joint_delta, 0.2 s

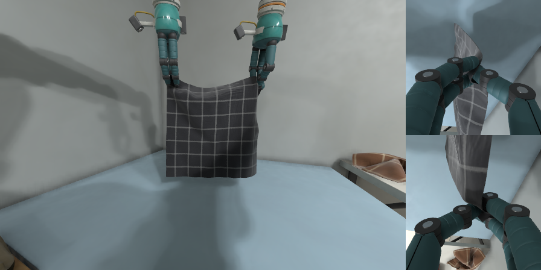R joints 130 67 -83 87 102 -91 50, 577 -202 289, 26 -2 -97, 97 -1 26, 0, tips 0 2 142, 12 1 146, -12 5 148. L joints 141 45 -94 76 -69 84 58, 579 41 294, 26 -2 -97, 97 -1 26, 0, tips 0 4 145, 12 -2 146, -12 -3 148. Torso joints 424. Base. Head -5 8. Camera 194 -8 197, 99 -9 -14, -9 -100 0

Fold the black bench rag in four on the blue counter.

R496497498496496503507501t500520486i500478486m500474484 L495499498497497497496500t500474482i500522488m500524486 B500500500
